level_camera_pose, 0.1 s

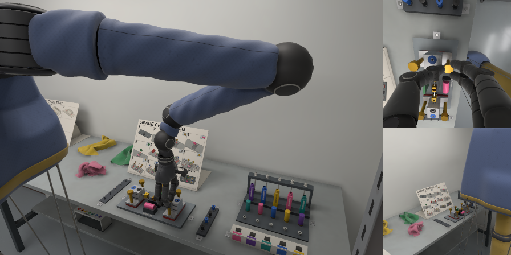R -107 643 807, 0 100 0, -42 0 -91, 10, tips 0 -17 175, 15 16 177, -15 17 178. Base. Camera 1543, -1 38 92, 100 3 0
R473661452500600500458500409010t500500500i500500500m500500500 B500500500

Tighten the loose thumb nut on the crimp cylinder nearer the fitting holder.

R473661451500600500423500436000t500526487i500483493m500477490
